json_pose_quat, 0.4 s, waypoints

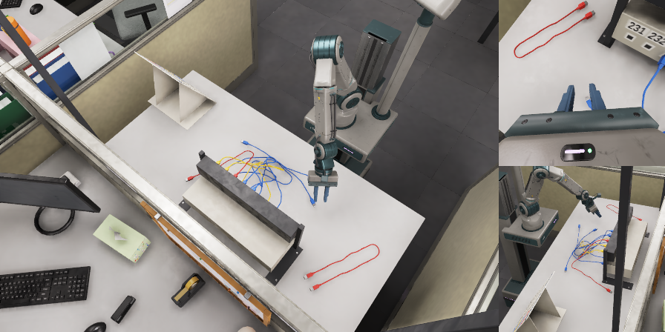R 506 181 129, 41 32 -85, 60 -80 -1, 28. Base. Camera 1088 348 1431, -35 -33 -88, -63 77 -4
{"arm": {"position": [0.506, 0.181, 0.129], "rotation": [0.090, -0.914, -0.301, -0.256], "gripper": 0.028}, "base": [0.000, 0.000, 0.000]}

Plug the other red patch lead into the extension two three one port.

{"arm": {"position": [0.598, 0.295, 0.129], "rotation": [0.026, -0.959, -0.075, -0.271]}}
